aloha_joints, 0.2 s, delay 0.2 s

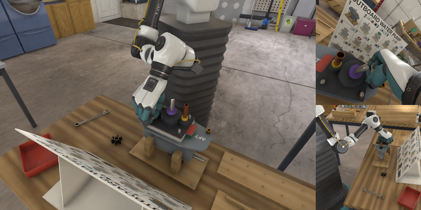R joints 7 25 102 -7 -91 61, 429 -447 192, 0 0 -100, 48 -88 0, 3, tips 18 34 106, 18 59 107, 6 44 74, -10 40 66, -21 39 59. Torso joints 450. Base. Camera 797 -609 562, -71 35 -61, 44 90 1
[0.116, 0.442, 1.788, -0.128, -1.591, 1.071, 0.03, 0.018, 0.034, 0.106, 0.018, 0.059, 0.107, 0.006, 0.044, 0.074, -0.010, 0.040, 0.066, -0.021, 0.039, 0.059, 0.450, 0.000, 0.000, 0.000]

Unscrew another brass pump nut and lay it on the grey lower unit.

[-0.092, 0.776, 1.901, 0.398, -1.190, 0.652, 0.00, 0.018, 0.041, 0.102, 0.020, 0.052, 0.104, 0.006, 0.044, 0.071, -0.010, 0.040, 0.062, -0.021, 0.039, 0.057, 0.450, 0.000, 0.000, 0.000]
